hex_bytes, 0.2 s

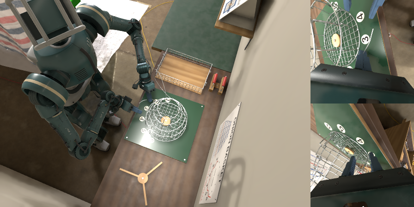R -66 1229 522, 73 68 -8, -49 59 64, 41. L 4 1251 602, 20 81 -54, -52 56 64, 0. Base. Camera 1297, 3 91 42, 100 -3 0

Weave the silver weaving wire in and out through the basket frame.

8557BA81B7F97346F5A097FD8067F083E72F67DFED800800800
